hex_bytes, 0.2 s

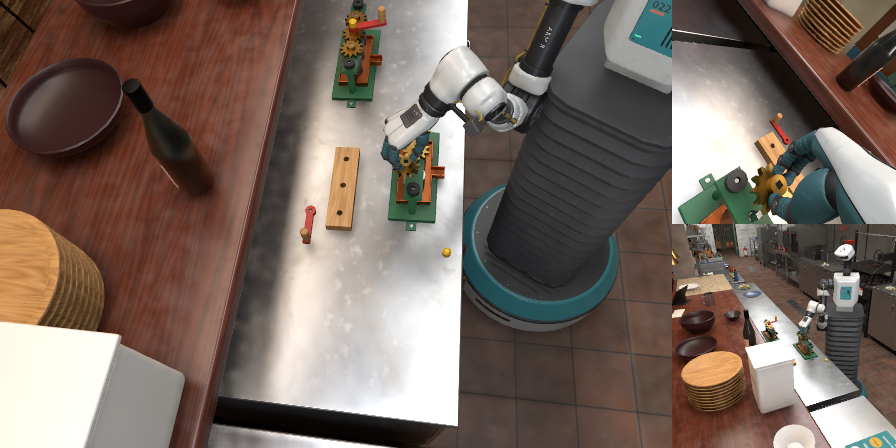R 49 900 589, -2 100 -1, -95 -2 -32, 15, tips 14 30 124, 24 62 125, 6 59 125, -10 43 56, -22 42 51. Base. Camera 1078, -10 89 44, 99 11 0

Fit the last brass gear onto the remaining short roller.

7AC72484F7F980380AFE6800800800800800800800800800800800800800800800800800800
